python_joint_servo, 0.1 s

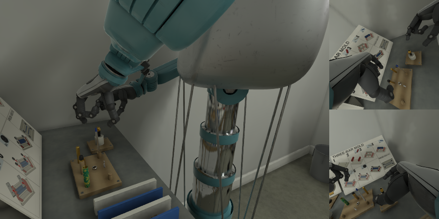R joints 4 21 -44 84 84 -7 4, 374 3 918, 4 89 -46, 100 -4 0, 38, tips 15 10 124, 15 83 125, 6 44 74. L joints 32 49 -79 121 3 -67 75, 343 164 944, 0 0 -100, -99 14 0, 38, tips 15 -10 114, 15 -83 114, 6 -44 74. Torso joints 493. Base. Camera 136 626 1157, 7 -94 -33, -100 -9 3
right.servo_j([0.063, 0.370, -0.771, 1.473, 1.461, -0.129, 0.070])
right.gripper.move(0.038)
right.move_thumb(0.015, 0.010, 0.124)
right.move_index(0.015, 0.083, 0.125)
right.move_middle(0.006, 0.044, 0.074)
left.servo_j([0.555, 0.849, -1.374, 2.116, 0.055, -1.176, 1.309])
left.gripper.move(0.038)
left.move_thumb(0.015, -0.010, 0.114)
left.move_index(0.015, -0.083, 0.114)
left.move_middle(0.006, -0.044, 0.074)
torso.move(0.493)
base.move(0.000, 0.000, 0.000)

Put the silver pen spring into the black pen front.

right.servo_j([0.069, 0.365, -0.769, 1.454, 1.549, -0.132, -0.020])
right.gripper.move(0.032)
right.move_thumb(0.015, 0.016, 0.124)
right.move_index(0.015, 0.077, 0.125)
right.move_middle(0.006, 0.044, 0.075)
left.servo_j([0.547, 0.842, -1.376, 2.096, 0.043, -1.162, 1.313])
left.gripper.move(0.033)
left.move_thumb(0.016, -0.015, 0.107)
left.move_index(0.016, -0.078, 0.107)
